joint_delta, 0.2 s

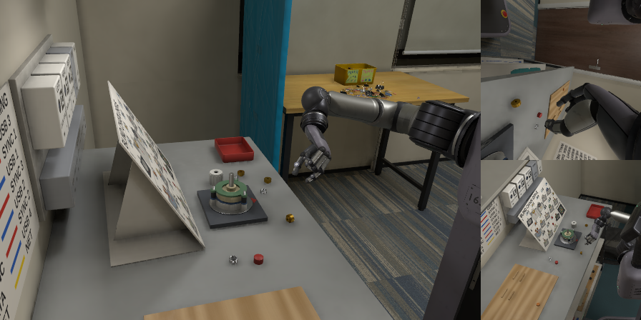R joints 111 139 82 131 -53 -72 -115, 282 -331 117, 70 1 -71, -2 100 0, 18, tips 13 18 105, 13 61 106, 5 36 62, -8 34 55. Torso joints 661. Base. Camera 872 263 546, -51 -74 -43, -83 56 4

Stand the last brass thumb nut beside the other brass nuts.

R501512449499479521460502t500499500i500501500m500500500r500500500 B500500500
